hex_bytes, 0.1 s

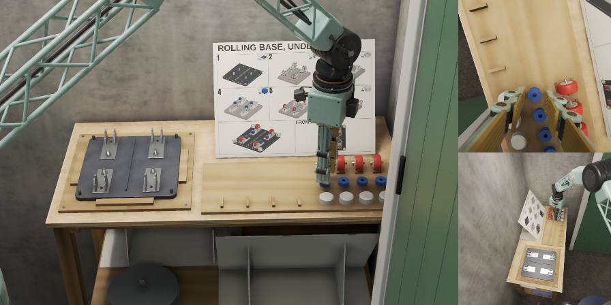R 213 1083 1445, 0 100 0, 38 0 93, 37. Base. Camera 1145, -1 58 81, 100 2 0

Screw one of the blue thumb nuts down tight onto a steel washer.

8047FB8327FC7F67D4C9D800800800
